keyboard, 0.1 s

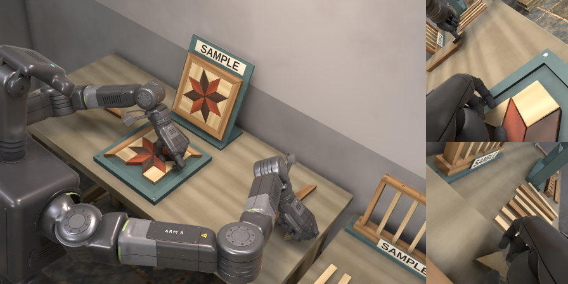R 331 1068 829, 0 100 0, 86 1 -51, 20, tips 16 22 106, 17 71 106, 6 44 72, -10 40 64, -21 39 58. L -25 1051 1039, -2 100 -2, -77 0 64, 17, tips 17 -25 107, 17 -68 108, 7 -45 63, -10 -42 56, -22 -42 51. Base. Camera 1074, 7 67 74, 99 -10 0

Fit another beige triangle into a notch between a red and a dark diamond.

R> z5 L> x15
